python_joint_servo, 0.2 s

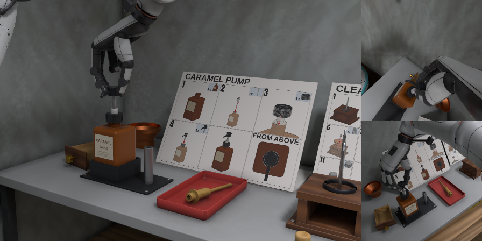R joints 11 17 76 1 110 -132, 599 23 242, 0 -1 -100, 10 99 -1, 19, tips 22 46 176, 34 84 177, 9 87 178, -14 58 83, -30 58 76. Torso joints 395. Camera -331 -547 400, 90 37 -22, 38 -92 2
arm.servo_j([0.201, 0.304, 1.327, 0.018, 1.918, -2.310])
arm.gripper.move(0.019)
arm.move_thumb(0.022, 0.046, 0.176)
arm.move_index(0.034, 0.084, 0.177)
arm.move_middle(0.009, 0.087, 0.178)
arm.move_ring(-0.014, 0.058, 0.083)
arm.move_little(-0.030, 0.058, 0.076)
torso.move(0.395)

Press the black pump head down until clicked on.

arm.gripper.move(0.004)
arm.move_thumb(0.022, 0.060, 0.172)
arm.move_index(0.032, 0.078, 0.175)
arm.move_middle(0.009, 0.078, 0.175)
arm.move_ring(-0.014, 0.059, 0.080)
arm.move_little(-0.030, 0.059, 0.073)
